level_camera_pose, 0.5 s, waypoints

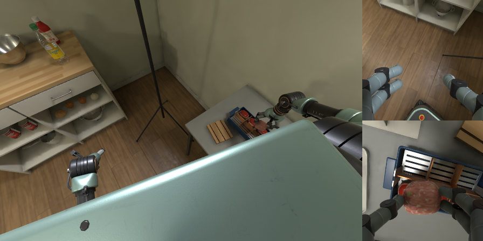R 469 733 356, -1 100 1, -80 -1 60, 50, tips 0 -35 145, 12 31 147, -12 33 146. L -430 708 148, -41 87 28, 57 0 82, 60, tips 0 39 145, 12 -37 147, -12 -38 147. Base. Camera 877, 0 89 46, 100 0 0
R617683339499600501420499560050t500500500i500500500m500500500 L393677287459587528557500582060t500500500i500500500m500500500 B500500500

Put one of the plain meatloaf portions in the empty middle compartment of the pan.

R604690344499600501435498576036t500503500i500498499m500497499 L392677287
